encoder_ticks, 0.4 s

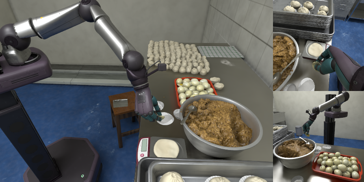R joints 26 75 -63 75 -115 -38 -115, 372 -595 952, 50 -21 -84, -76 -57 -31, 0, tips 13 35 125, 16 56 126, 6 44 68, -10 42 60, -22 41 55. Torso joints 778. Camera 12 -913 1424, 50 63 -59, 77 -63 -3
2340,2907,1331,2904,739,1621,737,0,13,35,125,16,56,126,6,44,68,-10,42,60,-22,41,55,778

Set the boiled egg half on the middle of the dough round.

2478,2973,1337,2741,739,1597,743,0,15,42,123,17,48,124,6,44,67,-10,42,60,-22,41,55,778
